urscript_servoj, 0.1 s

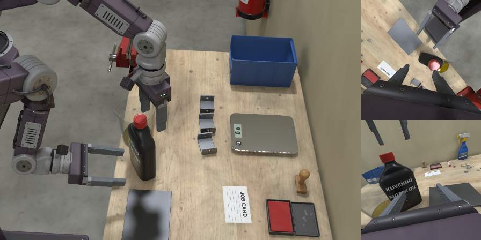R joints -49 96 111 -143 95 18, 435 7 108, 94 17 -28, 17 -98 -2, 95. L joints -15 53 69 0 58 -129, 527 65 263, 0 0 -100, -58 81 0, 73. Torso joints 919. Camera 615 -766 1145, -1 68 -73, 100 5 3
servoj([-0.8612, 1.6838, 1.9300, -2.4915, 1.6614, 0.3142]) # right
rq_move(35) # right
servoj([-0.2595, 0.9323, 1.1978, -0.0042, 1.0060, -2.2597]) # left
rq_move(86) # left
set_torso([0.919])

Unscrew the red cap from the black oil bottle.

servoj([-0.8567, 1.6892, 1.9381, -2.4923, 1.6752, 0.3208]) # right
servoj([-0.2240, 0.8528, 1.3432, -0.0002, 0.9445, -2.5062]) # left
rq_move(69) # left
